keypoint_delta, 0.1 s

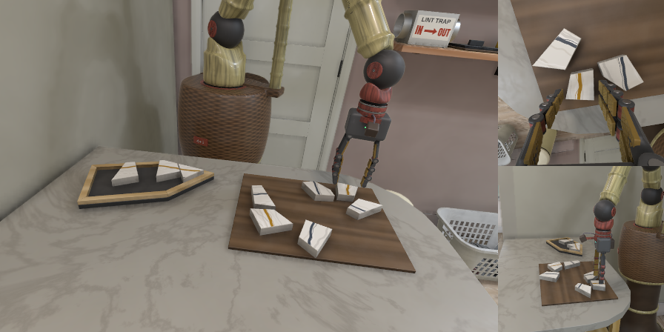R 303 365 654, 0 100 1, -97 -1 23, 62. Base. Camera 432, 4 48 88, 100 -9 0

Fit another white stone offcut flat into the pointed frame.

R500500499502500502501501499 B500500500
